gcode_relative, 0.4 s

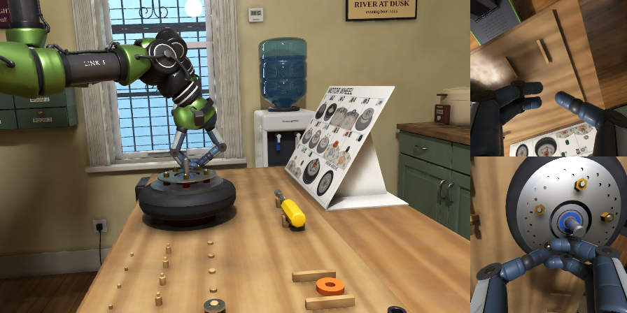R 468 29 108, 0 -1 -100, -98 -21 0, 0, tips 0 -7 127, 12 11 131, -12 0 126. L 444 360 169, 0 0 -100, 49 87 0, 16, tips 0 17 129, 12 -16 131, -12 -16 131. Base. Camera 486 -800 284, 7 98 -18, 100 -8 -4

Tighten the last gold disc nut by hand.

T1 G91 G1 X0.2 Y-0.3 Z-6.3 A0.0 B0.0 C-3.5 S0.0
T1 M100 (index) 0.0 -1.7 -0.2
T2 G91 G1 X0.0 Y0.0 Z0.0 A0.0 B0.0 C0.0 S16.2
